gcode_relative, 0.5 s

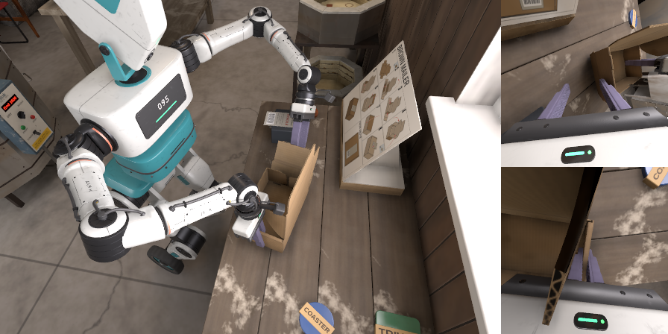R 515 -142 783, 15 0 -99, 2 -100 0, 9. L 497 188 829, 13 -64 -76, -6 -77 64, 75. Base. Camera 716 -472 1634, -33 52 -79, 89 45 -7

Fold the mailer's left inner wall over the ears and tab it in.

T1 G91 G1 X0.0 Y0.0 Z0.0 A0.0 B0.0 C0.0 S0.0
T2 G91 G1 X3.5 Y-59.7 Z23.9 A1.5 B0.2 C0.1 S74.8
